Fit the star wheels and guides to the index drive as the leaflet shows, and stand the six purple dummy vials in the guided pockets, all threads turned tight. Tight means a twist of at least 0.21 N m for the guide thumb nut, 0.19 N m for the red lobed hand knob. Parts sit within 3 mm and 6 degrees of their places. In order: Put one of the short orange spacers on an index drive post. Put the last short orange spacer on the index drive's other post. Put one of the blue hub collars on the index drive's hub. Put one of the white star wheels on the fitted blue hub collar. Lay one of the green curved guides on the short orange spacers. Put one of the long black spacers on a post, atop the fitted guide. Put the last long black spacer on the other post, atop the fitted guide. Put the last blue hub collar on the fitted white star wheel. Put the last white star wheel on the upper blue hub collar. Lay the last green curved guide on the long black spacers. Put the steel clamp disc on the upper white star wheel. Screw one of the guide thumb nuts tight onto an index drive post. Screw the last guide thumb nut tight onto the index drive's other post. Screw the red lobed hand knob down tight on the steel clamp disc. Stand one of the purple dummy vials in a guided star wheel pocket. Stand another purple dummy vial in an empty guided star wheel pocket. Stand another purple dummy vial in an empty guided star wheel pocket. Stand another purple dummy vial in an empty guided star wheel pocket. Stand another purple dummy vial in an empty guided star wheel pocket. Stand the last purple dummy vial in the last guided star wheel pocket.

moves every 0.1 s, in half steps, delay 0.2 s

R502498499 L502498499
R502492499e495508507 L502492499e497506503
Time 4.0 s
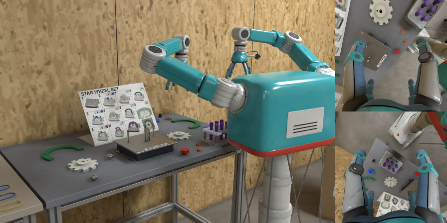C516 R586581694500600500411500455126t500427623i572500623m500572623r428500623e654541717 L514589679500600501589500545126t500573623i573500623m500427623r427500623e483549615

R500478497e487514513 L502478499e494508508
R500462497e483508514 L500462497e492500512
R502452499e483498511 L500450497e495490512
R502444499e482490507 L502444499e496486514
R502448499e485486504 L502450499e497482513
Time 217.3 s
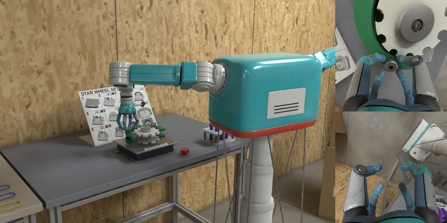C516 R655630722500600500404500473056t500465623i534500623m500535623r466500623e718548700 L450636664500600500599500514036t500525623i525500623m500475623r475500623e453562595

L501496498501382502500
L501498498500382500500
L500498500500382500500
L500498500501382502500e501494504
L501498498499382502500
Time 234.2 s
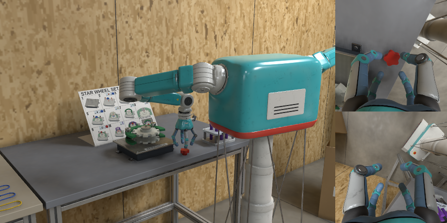C516 R655630722500600500404500473056t500465623i534500623m500535623r466500623e718548700 L518657655500600499598500519055t500534623i534500623m500466623r466500624e460583617

L499518498t500496500i495500500m500504500r505500500
L501510498t500488500i488500500m500512500r513500500
L502504499t500488500m500512500
Lt500492498i487500496m500512497r513500496
Lt500483491i473500486m500527486r527500485
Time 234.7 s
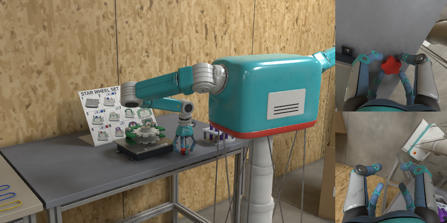C516 R655630722500600500404500473056t500465623i534500623m500535623r466500623e718548700 L518662655501600500598499521042t500527623i528500624m500472623r472500624e461587617

Lt500473484i462500474m500538474r539500473
hold
L499494498t500477487i466500478m500535477r537500476
L499482498t500481490i472500484m500530483r532500481
L498466501500498500500
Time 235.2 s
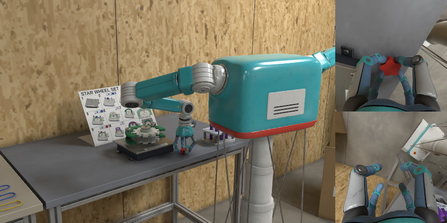C516 R655630722500600500404500473056t500465623i534500623m500535623r466500623e718548700 L518662655501600500598499521034t500523622i523500622m500476622r475500623e461586617

L492444502500482500500
L485432504499460502500
L472440505499436502500e488464485
L463454508500416500500e486470473
L459466509500408500500t500479489i470500482m499532481r534500479e488478470
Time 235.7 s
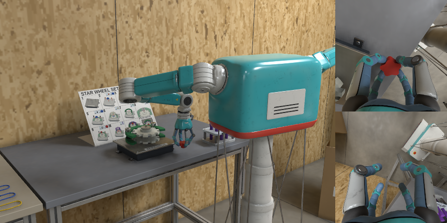C516 R655630722500600500404500473056t500465623i534500623m500535623r466500623e718548700 L515650656500600500591500541034t500523622i523500622m500475622r475500623e458579615

L458470507500406500500t500477487i466500478m499536477r537500475
L461472508500406500500t500474484i463500474m499539473r540500471
L461472508499406502500t500473483i462500472m499540471r541500469
L459470509499408502500m499540471
L459470509500408500500i462500473m499540471
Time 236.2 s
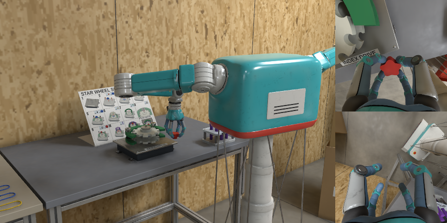C516 R655630722500600500404500473056t500465623i534500623m500535623r466500623e718548700 L503641659500600500519500598034t500523622i523500622m500476622r475500623e455574607

L461472508500406500500e495480481
L461472508501406502500
L459470509501406502500m499540471
L459470509501406502500t500474484m499540471
L461472508500406500500m499540471
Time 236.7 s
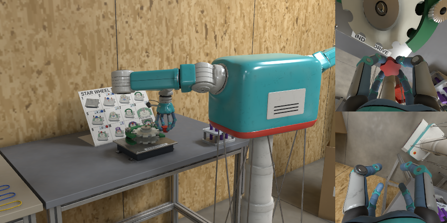C516 R655630722500600500404500473056t500465623i534500623m500535623r466500623e718548700 L492633662500600500436500577034t500523621i523500622m500476622r475500623e454569601

L461472508500408500500m498540471
L461470508500408500500m498540471
L461470508501406502500m498540471e497478490
L459470509499406502500m498540471
L461472508500408500500m498540470
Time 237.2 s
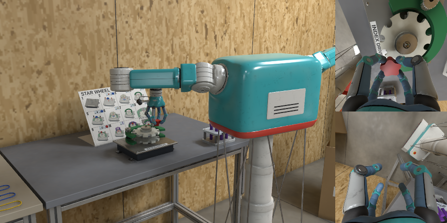C516 R655630722500600500404500473056t500465623i534500623m500535623r466500623e718549700 L482627664500600500400500509034t500523621i523500622m500476622r475500623e453565598

L463476508500410500500m498540470
L467484507500420500500i463499473m498540470
L479500506500446500500i463499473m498540470
L490514501501474502500t500476486i465499477m498538474r539499472
L498516499501492502500t500482491i472499484m497531482r533499480
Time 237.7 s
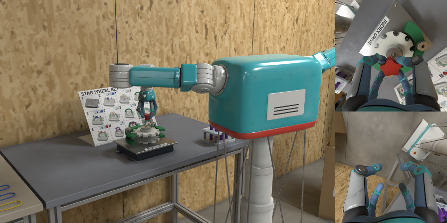C516 R655630722500600500404500473056t500465623i534500623m500535623r466500623e718549699 L472621667500600500424500435034t500523622i523500622m500476622r475500623e453563597

L499508498500498500500i472499485m497531482r533499481
Li472499485m497531482r533499481
L500498500i472499485m497531482r533499481
L500498500500500500500i472499484m497531482r533499480
Li472499484m497531482r533499480
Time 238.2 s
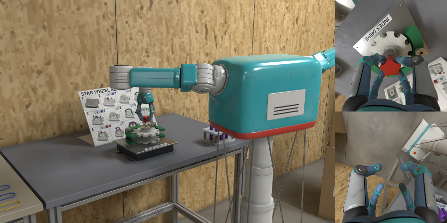C516 R655630722500600500404500473056t500465623i534500623m500535623r466500623e718549699 L471625667500600500429500429034t500523622i523500622m500475622r475500623e453564597

Li472499484m497531482r533499480
Li472499485m497531482r533499480
Li472499485m496531482r533499480
L501508498502500501500i472499485m496531482r533499480
L501518498505500503500i472499485m496531482r533499480
L501522498i472499485m496531482r533499480
L501520498501508502500i472499485m496531482r533499480
L502512499501546502500i472499485m496531482r533499480
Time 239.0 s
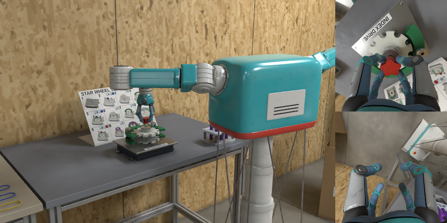C516 R655630722500600500404500473056t500465623i534500623m500535623r466500623e718549699 L471628667499600502429500429034t500523622i523500622m500475622r475500623e453566596

L502502499500590500500i472499485m496531482r533499480
L502500499498612501500t499480490i471499483m496533480r535499478
L502500499499616502500t499477487i467499479m496536476r538499473
L504500499499616502500t499474485i464499476m497539472r541499469e500494500
L503500497498614501500t499473484i463499474m497540470r542499467
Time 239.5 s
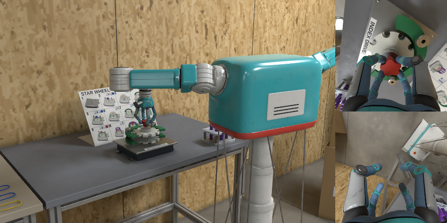C516 R655630722500600500404500473056t500465623i534500623m500535623r466500623e718549699 L471630667499600502400499499034t500523622i523500622m500476622r475500623e453566596

L503500497498614501500i463499474m497540470r542499467
L503500497499616502500i463499474m497540470r541499469
L503498497499616502500i463499474m497540470r541499469
L503498497499616502500i463499474m497540470r541499469
L503500497498614501500i463499474m497540470r541499469
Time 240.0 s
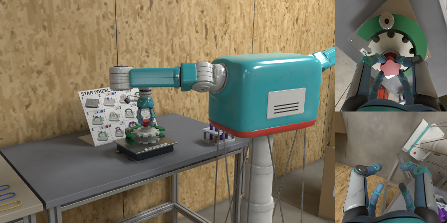C516 R655630722500600500404500473056t500465623i534500623m500535623r466500623e718548700 L471630667499600502451498587034t500523622i523500622m500476622r475500623e453565596

L503498495498614501500i463499474m497540470r541499469
Re499500498 L503498495499616502500i463499474m497540470r541499469e501492502
L503500495499616502500i463499474m497540470r541499469
L503498495498616501500i463499474m496540470r541499469
L501498496498614501500i463499474m496540470r541499469
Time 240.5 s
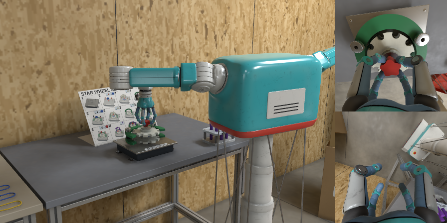C516 R655631723500600500404500473056t500465623i534500623m500535623r466500623e718548700 L472630667499600502545499590034t500523622i523500622m500476622r475500622e453564597

L501500496498614501500t499474484i463499474m496540470r541499469
L501500496500616500500t499474484i463499474m496540470r541499469
L501498496500616500500t499474484i463499474m496540470r541499469
L499498496500614500500i463499474m496540470r541499469e500494500
L499498496498614501500i463499475m496540471r541499470
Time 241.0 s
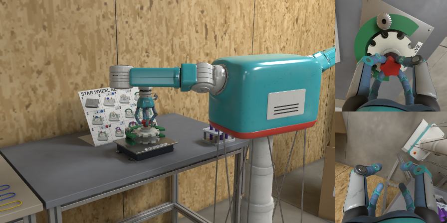C516 R655630723500600500404500473056t500465623i534500623m500535623r466500623e718548700 L472630666500600501600500492034t500523622i523500622m500476622r475500622e453564597

L499498496501616502500i463499475m496540470r541499469
L499498496500616500500i463499475m496540470r541499470
L499498498500614500500t499474485i463499475m496540470r541499470
L499498498498614501500t499474485i463499475m496540471r541499470
L499498498500608500500t499476487i466499479m496538474r539499473
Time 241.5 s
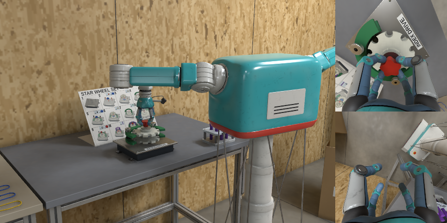C516 R655630723500600500404500473056t500465623i534500623m500535623r466500623e718548700 L471630666500600501550501414034t500523621i523500622m500476622r475500622e453564597

L499498498500568500500t499477487i467499479m496537474r538499473
L499498498500524500500t499475486i465499477m496539472r540499471
Lt499474485i464499475m496540470r542499468
Li464499475m496540469r541499468
Lt499480489i471499483m498533479r534499479
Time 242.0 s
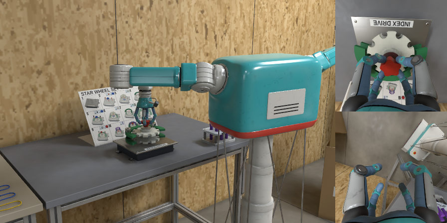C516 R655630723500600500404500473056t500465623i534500623m500535623r466500623e718548700 L471630667499600501490501400034t500523622i523500622m500476622r475500622e453564597

L501496498500498500500t500493497i489500496m498513495r513500495
L501494498500494500500t500501500i501500500m500499500r499500500
L502494499499492498500t500502500i502500500m500498500r499500500
L502492499499484498500t500503500i503500500m500498500r498500500e499492504
L502492499500448500500t500504500i503500500m500497500r497500500
L501494498498406501500t500506501i507500500m500495500r495500500
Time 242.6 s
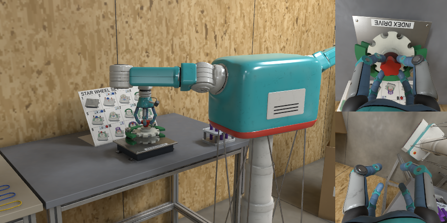C516 R655630722500600500404500473056t500465623i534500623m500535623r466500623e718548700 L471629667500600500503500400041t500526622i526500623m500472623r472500623e453563597

L501498498498386501500t500505501m500494500
L500498500501382502500t500504501i505500500m500496500
L500498500501382502500m500498500
L501498498500382500500
L499498498500382500500t500501500e498494501
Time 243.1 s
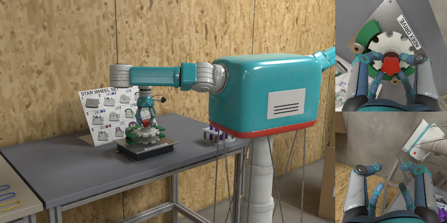C516 R655630722500600500404500473056t500465623i534500623m500535623r466500623e718548700 L472629667500600500588500453053t500532623i532500623m500467623r467500623e453564598

L499498498501382502500
L500496500501382502500
L502496499500382500500
L502498499500382500500
L501498498498382501500
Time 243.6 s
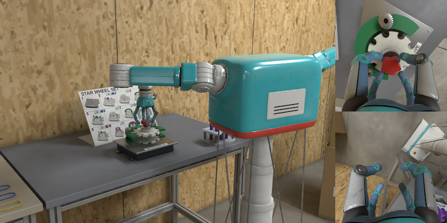C516 R655630722500600500404500473056t500465623i534500623m500535623r466500623e718548700 L472629667500600500581500558053t500533623i533500623m500467623r467500623e453563597

L499498498499382502500
L499498498501382502500
L502498499501384502500
L500496500500382500500e500498500
L500498500500382500500
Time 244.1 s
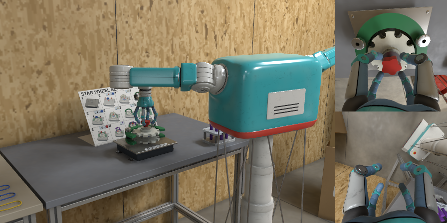C516 R655630722500600500404500473056t500465623i534500623m500535623r466500623e718548700 L472629666500600500485500599053t500533623i533500623m500467623r467500623e453564597

L499498498501382502500
L501498498499382502500
L501496498498382501500
Re498500501 L502498499500382500500e500496500
L500498500500382500500
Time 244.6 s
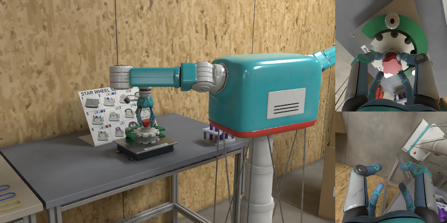C516 R655630722500600500404500473056t500465623i534500623m500535623r466500623e718548700 L472629666500600500405500530053t500533623i533500623m500467623r467500623e453565597

L499498498501382502500
L499498498501382502500t500496500i497500500m500503500r504500500
L501498498500382500500t500490500i490500500m500510500r505500500
L502498499498390501500t500495500r505500500
L500496500498428501500t500495500i496500500m500504500r505500500
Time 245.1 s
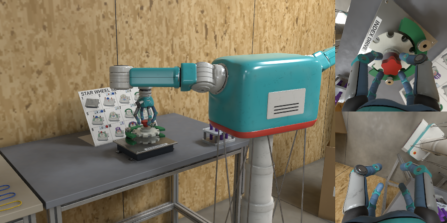C516 R655630722500600500404500473056t500465623i534500623m500535623r466500623e718547700 L472629666500600500430500429042t500527623i528500623m500471623r470500623e453565597

L500496500500476500500t500499500r505500500
L500498500502540499500i498500500m500502500r501500500
L502498499502592499500t500488495i482500492m500518493r516500493e499494498
L502496499500616500500t500481491i471500485m500528486r526500486
L499496498499620498500t500481490m500528485
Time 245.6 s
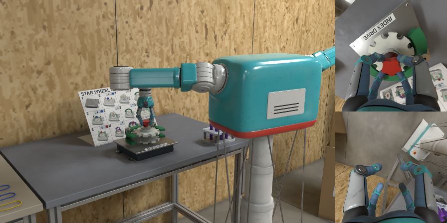C516 R655630722500600500404500473056t500465623i534500623m500535623r466500623e718547700 L472629666500600500422500438037t500525623i526500623m500474623r475500623e453565597

L501496498499620498500t500483492i474500487m500525487r522500489
L501496498502618499500t500484493r521500490
L501496498502620499500
L501494498500620500500t500482491i471500484m500528484r524500487
Re498500501 L501496498500620500500t500483492i472500486m500526486r523500489e501492502
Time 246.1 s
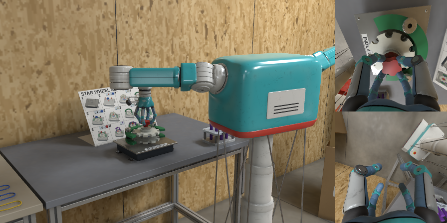C516 R655630723500600500404500473056t500465623i534500623m500535623r466500623e718547700 L471629667500600500410500543035t500524622i525500623m500475623r476500622e453565597

Re500508500 L501496498499618498500t500481490i470500483m500529483r526500486
L501494498501618498500t500482492i471500485m500527486r524500488
L503496497502620499500t500481490i470500483m500529484r525500486
L503496497502620499500t500479489i467500480m500532481r528500484
L503494497499620498500t500478488i465500479m500533480r529500483
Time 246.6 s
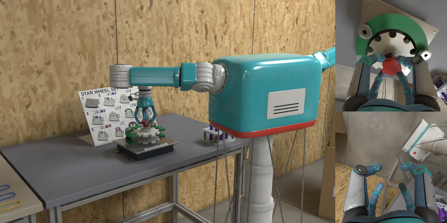C516 R655630723500600500404500473056t500465623i534500623m500535623r466500623e718548700 L471630667500600500510500599035t500524622i525500623m500476622r477500622e453564597

L501494498499620498500
L501496498499620498500m501533480
L501494498500618500500
L501494498500618500500
L501496498499620498500e498490501
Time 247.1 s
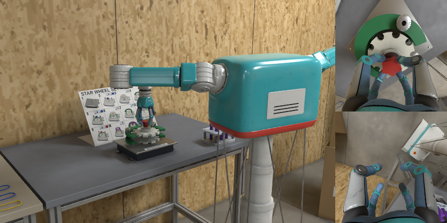C516 R655630723500600500404500473056t500465623i534500623m500535623r466500623e718548700 L471630667500600500589500545034t500523622i525500622m500476622r477500622e453564598

L501494498499620498500t500481490i468500482m501530483r526500486
L501494498499620498500t500485494i474500488m501524488r520500491
L501494498499620498500i474500487m501524488
L501496498500618500500t500485493m501525487
L501496498500618500500t500488495i480500491m501519491r516500493
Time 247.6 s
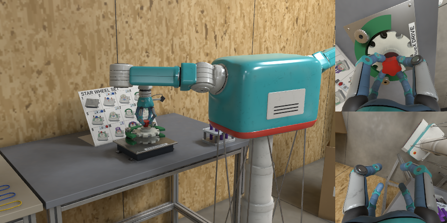C516 R655630723500600500404500473056t500465623i534500623m500535623r466500623e718548700 L471630667500600500572500431035t500524622i525500623m500476622r477500622e453563598

L501496498499620498500t500496498i493500498m500507498r506500498
L501496498499612498500t500501500i501500500m500499500r499500500
L501496498500570500500t500502500i502500500m500498500r498500500
Lt500503500i503500500m500497500r497500500
L501496498500504500500t500504500i504500500m500497500r496500500
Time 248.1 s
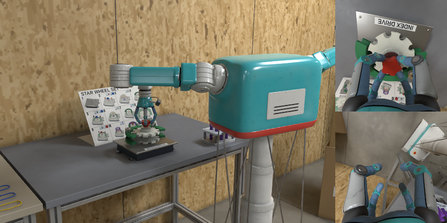C516 R655630723500600500404500473056t500465623i534500623m500535623r466500623e718548700 L471629667500600500495500400039t500526623i527500623m500473623r475500623e453563598

Lt500506500i505500500m500494500r494500500
hold
L500498500t500503500m500497500r496500500
L500498500500492500500
L500498500500450500500t500501500
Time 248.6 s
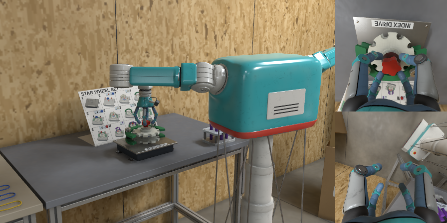C516 R655630722500600500404500473056t500465623i534500623m500535623r466500623e718548700 L472629666500600500493500400052t500532623i533500623m500467623r468500623e453563598

L499498498501406502500
L501498498501386502500e498494501
L501498498500382500500
L500496500500382500500
L499498498498382501500
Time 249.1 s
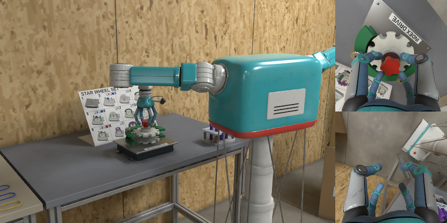C516 R655630722500600500404500473056t500465623i534500623m500535623r466500623e718548700 L472629666500600500567500426052t500533623i533500623m500467623r467500623e453563597

L499498498501382502500
L502498499501382502500
L502496499500382500500
L499498498500382500500
L499498498499382502500e498494501
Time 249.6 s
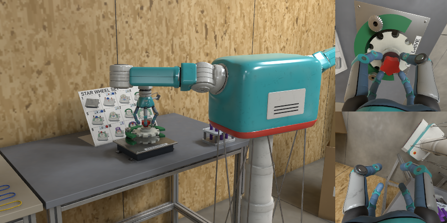C516 R655630722500600500404500473056t500465623i534500623m500535623r466500623e718548700 L472629667500600500593500537052t500533623i533500623m500467623r467500623e453564597

L500496500499382502500
L502496499501382502500
L501498498500380500500
L499498498500380500500
L500498500501382502500
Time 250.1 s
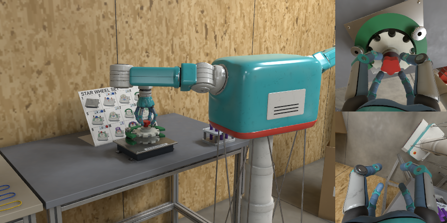C516 R655630722500600500404500473056t500465623i534500623m500535623r466500623e718548700 L472629666500600500518500598052t500533623i533500623m500467623r467500623e453564597

L502498499501382502500
L501498498500382500500
L499498498500382500500
L499496498498382501500e501496502
L502498499498382501500
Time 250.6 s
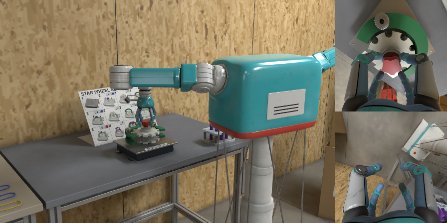C516 R655630722500600500404500473056t500465623i534500623m500535623r466500623e718548700 L471629666500600500420500560052t500533623i533500623m500467623r467500623e453565597

L500498500501382502500
L499498498501382502500
L501496498498382501500t500497500i496500500m500504500r503500500
L502498499498382501500t500490500i495500500m500505500r509500500
Re498500501 L500498500500388500500e501496502
